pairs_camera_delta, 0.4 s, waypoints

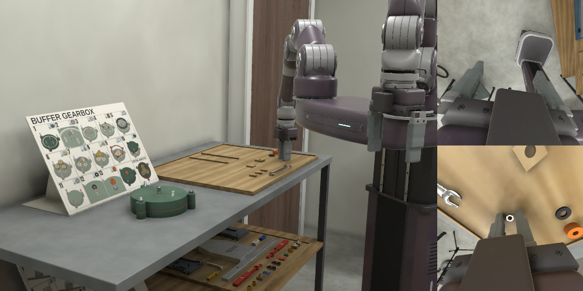R 263 45 2062, -1 98 19, -52 -17 83, 24. L 341 10 1008, -1 98 20, -42 -19 89, 94. Base. Camera 483, 1 -98 -20

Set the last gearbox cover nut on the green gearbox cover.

R: position x=+0 y=+4 z=+1 rotation rx=+0.2 ry=+0.1 rz=+0.0 | L: position x=+0 y=+0 z=+0 | base forward=+0 left=+0 turn_left=+0.0
